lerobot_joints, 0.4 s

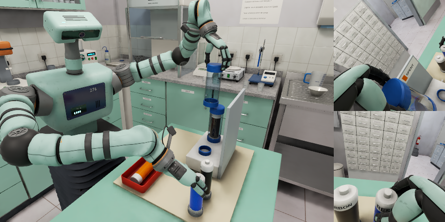R joints 90 36 -70 72 -138 56 -105, 690 -4 112, 13 56 -82, 97 -23 0, 31, tips 14 16 105, 18 59 105, 3 60 105. L joints 103 68 -43 81 122 -122 71, 565 275 383, 0 -1 -100, -100 10 0, 50, tips 12 -7 104, 18 -70 105, 3 -70 106. Torso joints 223. Base. Camera 903 -377 536, -60 68 -42, 75 66 0
{"right_j1.pos": 89.5, "right_j2.pos": 36.4, "right_j3.pos": -70.5, "right_j4.pos": 71.6, "right_j5.pos": -137.7, "right_j6.pos": 56.0, "right_j7.pos": -104.6, "right_grip.pos": 38, "right_thumb_x.pos": 13.6, "right_thumb_y.pos": 16.3, "right_thumb_z.pos": 104.6, "right_index_x.pos": 17.8, "right_index_y.pos": 59.3, "right_index_z.pos": 105.1, "right_middle_x.pos": 3.2, "right_middle_y.pos": 59.6, "right_middle_z.pos": 105.3, "left_j1.pos": 102.7, "left_j2.pos": 68.2, "left_j3.pos": -42.9, "left_j4.pos": 80.6, "left_j5.pos": 122.2, "left_j6.pos": -121.8, "left_j7.pos": 70.7, "left_grip.pos": 62, "left_thumb_x.pos": 12.4, "left_thumb_y.pos": -7.2, "left_thumb_z.pos": 104.4, "left_index_x.pos": 17.6, "left_index_y.pos": -70.3, "left_index_z.pos": 105.1, "left_middle_x.pos": 3.3, "left_middle_y.pos": -69.6, "left_middle_z.pos": 105.6, "t1.pos": 223.0, "forward.pos": 0.0, "left.pos": 0.0, "turn_left.pos": 0.0}

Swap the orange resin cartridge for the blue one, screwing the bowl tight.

{"right_j1.pos": 90.7, "right_j2.pos": 37.0, "right_j3.pos": -70.4, "right_j4.pos": 72.3, "right_j5.pos": -137.0, "right_j6.pos": 57.1, "right_j7.pos": -105.0, "right_grip.pos": 20, "right_thumb_x.pos": 14.2, "right_thumb_y.pos": 35.3, "right_thumb_z.pos": 100.1, "right_index_x.pos": 17.1, "right_index_y.pos": 47.0, "right_index_z.pos": 102.4, "right_middle_x.pos": 3.3, "right_middle_y.pos": 50.4, "right_middle_z.pos": 103.0, "left_j1.pos": 102.7, "left_j2.pos": 68.2, "left_j3.pos": -42.9, "left_j4.pos": 80.7, "left_j5.pos": 122.3, "left_j6.pos": -121.8, "left_j7.pos": 70.8, "left_grip.pos": 43, "left_thumb_x.pos": 13.9, "left_thumb_y.pos": -34.2, "left_thumb_z.pos": 99.4, "left_index_x.pos": 16.9, "left_index_y.pos": -52.4, "left_index_z.pos": 102.3, "left_middle_x.pos": 4.0, "left_middle_y.pos": -60.7, "left_middle_z.pos": 103.8, "t1.pos": 223.0, "forward.pos": 0.0, "left.pos": 0.1, "turn_left.pos": 0.0}
